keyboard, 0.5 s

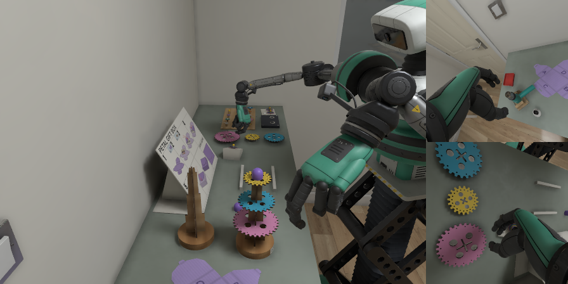R 99 653 1474, -51 82 28, 56 55 -62, 23, tips 15 28 125, 24 66 125, 6 66 125, -10 40 66, -22 39 59. L 161 344 427, -1 100 2, 88 0 48, 59, tips 15 -10 124, 24 -84 126, 6 -84 126, -10 -40 66, -21 -39 60. Base. Camera 751, -1 44 90, 100 3 0

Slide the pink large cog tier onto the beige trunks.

R> d6 f40 w19 i5 l4 x1 L> x1
